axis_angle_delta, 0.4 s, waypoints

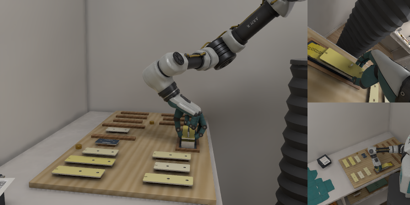R 245 -399 60, -3 0 -100, -55 83 2, 36, tips 14 21 124, 24 72 125, 6 72 125, -10 43 56, -22 42 51. Base. Camera 983 113 341, -73 -66 -20, -68 74 2

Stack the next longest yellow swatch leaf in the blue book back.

position: 0.0 0.0 -0.7; gripper: 2.2; thumb: 0.2 2.3 -0.5; index: -0.1 -1.1 -0.2; middle: -0.1 -1.1 -0.3; ring: 0.0 0.0 0.0; little: 0.1 -0.1 0.1
base: 0.0 0.0 0.0
